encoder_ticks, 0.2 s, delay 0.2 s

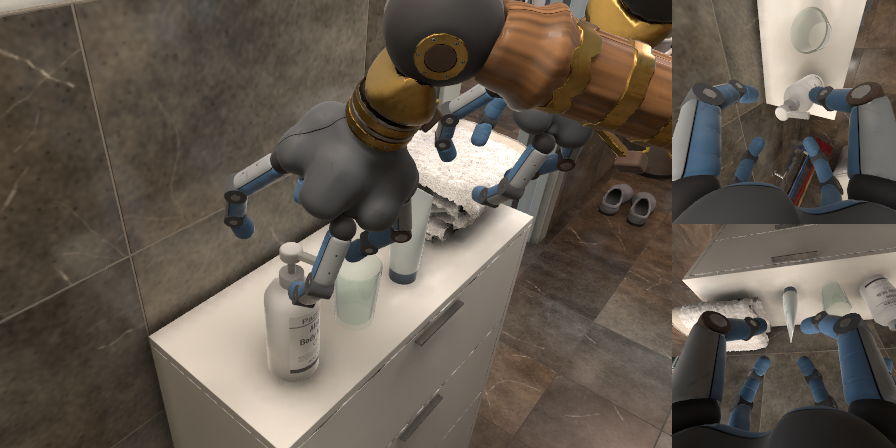R joints 52 83 -85 130 58 -95 36, 658 -199 234, 49 -6 -87, 70 62 35, 71, tips 0 -46 178, 45 0 179, 0 45 178, -45 0 179. L joints -72 74 79 113 -62 -83 9, 732 51 213, 47 0 -88, -62 -71 -33, 101, tips 0 60 178, 60 0 178, 0 -61 179, -60 0 178. Torso joints 265. Camera 401 393 565, 52 -63 -57, -75 -66 3
2645,2993,1085,3530,2709,969,2457,71,0,-46,178,45,0,179,0,45,178,-45,0,179,1230,2891,2945,3331,1344,1099,2147,101,0,60,178,60,0,178,0,-61,179,-60,0,178,265

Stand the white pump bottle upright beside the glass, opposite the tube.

2644,2993,1086,3530,2710,969,2457,72,0,-46,178,45,0,179,0,46,179,-45,0,179,1160,2896,2932,3439,1314,1062,2117,100,0,59,178,60,0,178,0,-60,179,-60,0,178,264
